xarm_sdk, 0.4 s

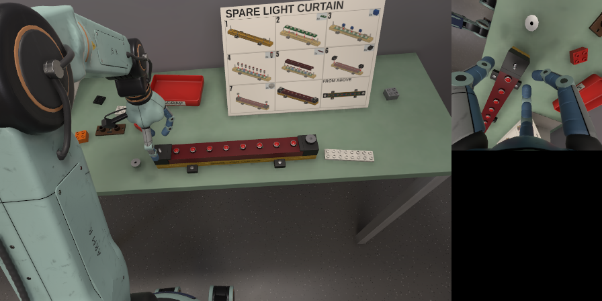R 424 17 92, -1 0 -100, 100 0 -1, 53, tips 0 -66 147, 16 9 146, -16 9 146. Base. Camera -29 -196 722, 53 5 -85, -3 -100 -7
arm.set_servo_cartesian([424.2, 16.6, 92.3, -179.4, -0.1, 89.9])
arm.set_gripper_position(319)
arm.move_thumb(0.0, -66.2, 146.9)
arm.move_index(16.4, 9.4, 146.3)
arm.move_middle(-16.5, 9.2, 146.5)
base.move(0.0, 0.0, 0.0)

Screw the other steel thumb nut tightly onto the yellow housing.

arm.set_servo_cartesian([421.7, 22.5, 92.5, -179.3, -0.1, 93.4])
arm.set_gripper_position(308)
arm.move_thumb(0.0, -50.2, 146.9)
arm.move_index(21.4, 12.4, 146.3)
arm.move_middle(-21.5, 12.2, 146.5)
base.move(0.0, 0.1, 0.0)
